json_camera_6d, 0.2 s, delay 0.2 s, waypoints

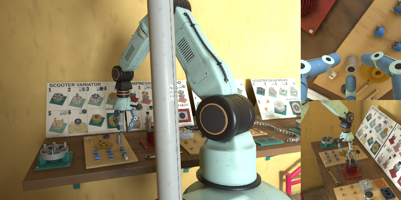R -123 130 979, -1 98 21, -90 8 -42, 36, tips 0 -26 147, 22 13 146, -22 13 146. Base. Camera 411, 1 -98 -20
{"arm": {"position": [-0.123, 0.130, 0.979], "rotation": [0.428, 0.189, -0.884, -0.904, 0.080, -0.421], "gripper": 0.036, "thumb": [0.000, -0.026, 0.147], "index": [0.022, 0.013, 0.146], "middle": [-0.022, 0.013, 0.146]}, "base": [0.000, 0.000, 0.000]}

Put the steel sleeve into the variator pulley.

{"arm": {"position": [-0.135, 0.133, 0.988], "rotation": [0.429, 0.185, -0.884, -0.903, 0.074, -0.422], "gripper": 0.036, "thumb": [0.000, -0.026, 0.147], "index": [0.023, 0.013, 0.146], "middle": [-0.023, 0.013, 0.146]}, "base": [-0.001, 0.000, 0.000]}
